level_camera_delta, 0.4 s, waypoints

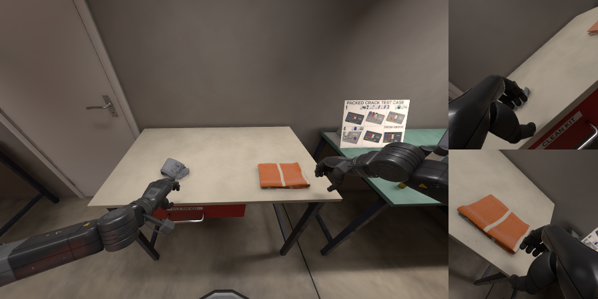R 367 430 355, 0 100 1, -11 -1 99, 50, tips 15 14 124, 21 79 126, 4 79 125, -12 80 122, -28 82 110. L -187 483 326, 9 90 42, -18 43 -89, 40, tips 15 -19 124, 21 -75 125, 4 -74 125, -12 -75 122, -28 -76 109. Base. Camera 713, 0 62 78, 100 0 0

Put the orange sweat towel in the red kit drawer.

R502503504500500500501t500499500i500500500m500500500l500500500 L502502504499500500499t500500500i500500500m500500500l500500500 B484507515
